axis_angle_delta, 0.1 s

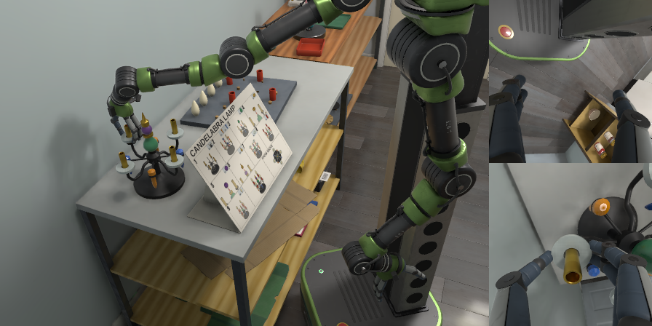R 799 -338 940, 0 1 -100, -71 70 1, 51, tips 0 -34 145, 12 35 147, -12 35 147. L 20 222 594, -39 0 -92, -92 0 39, 126, tips 0 75 145, 12 -74 147, -12 -74 147. Base. Camera 559 1006 1810, -9 -78 -62, -98 17 -7

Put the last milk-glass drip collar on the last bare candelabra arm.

right position: 0.0 0.1 -0.8; rotation: -0.27 -0.96 0.05 0.2; gripper: 3.7; thumb: 0.0 1.0 -0.2; index: 0.0 -0.8 -0.1; middle: 0.0 -0.9 -0.1
left position: 0.0 0.0 0.0
base: 0.0 0.0 0.0
